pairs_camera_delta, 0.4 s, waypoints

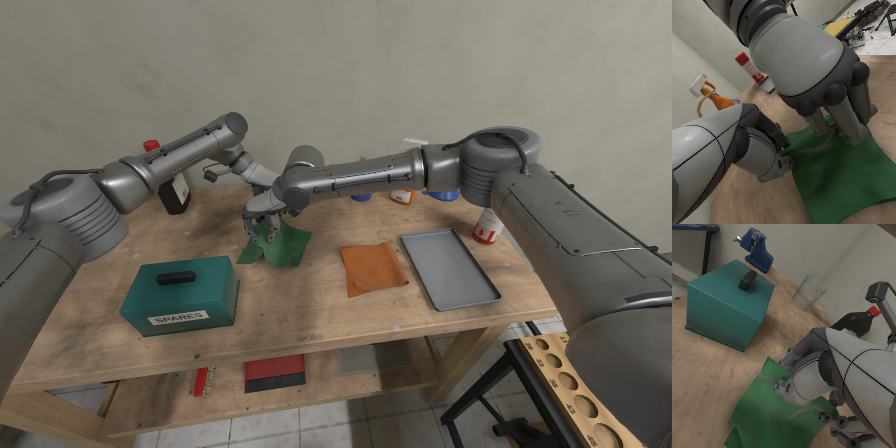R -180 37 691, -3 74 68, -100 -8 4, 1, tips 18 45 132, 25 62 135, 6 61 134, -11 47 60. L -172 -31 765, 2 74 67, -100 -4 8, 2, tips 18 -44 133, 25 -61 135, 7 -62 134, -11 -47 60. Base. Head -8 42. Camera 734, 0 -74 -67

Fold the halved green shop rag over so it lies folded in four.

R: position x=+2 y=-17 z=-23 rotation rx=-0.3 ry=-0.4 rz=-0.9 grip=-1 thumb thumb_x=+0 thumb_y=+11 thumb_z=-4 index index_x=-1 index_y=-8 index_z=-3 middle middle_x=+0 middle_y=-6 middle_z=-3 ring ring_x=+0 ring_y=+0 ring_z=+0 | L: position x=+2 y=-17 z=-22 rotation rx=+0.0 ry=-0.9 rz=-1.1 grip=-2 thumb thumb_x=+1 thumb_y=-13 thumb_z=-5 index index_x=-1 index_y=+7 index_z=-3 middle middle_x=-1 middle_y=+8 middle_z=-3 ring ring_x=+0 ring_y=+0 ring_z=+0 | base forward=-1 left=+0 turn_left=+0.0
